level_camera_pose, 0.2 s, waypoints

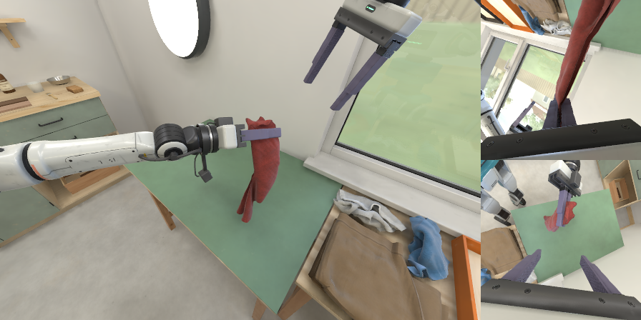R 198 148 422, -29 95 15, -36 -25 90, 100. L 91 249 393, 90 16 40, -42 54 73, 4. Base. Head 0 41. Camera 630, 0 66 75, 100 0 0
R550537356471595515464475590100 L523562348590516540458554573004 B500500500 E500500

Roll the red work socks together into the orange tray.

L523562348590515540461566564000
